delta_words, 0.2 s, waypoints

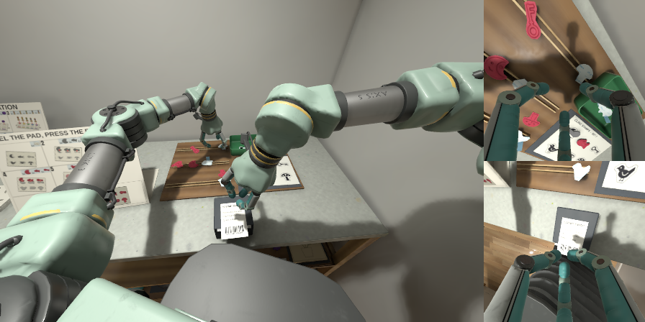R -8 339 240, -31 95 8, 92 33 -23, 13, tips 0 -15 147, 12 7 147, -12 7 147. L -121 449 622, 5 98 19, 12 -20 97, 55, tips 0 36 147, 31 -18 146, -31 -18 146. Base. Camera 540, 0 67 74, 100 0 0

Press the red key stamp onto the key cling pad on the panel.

R right 0t500499500i501501500m500500500 L left 64 down 13 near 6 tipnear 8 ccw 2 tipleft 2 open 1t500500500i500500500m500500500 B500500500
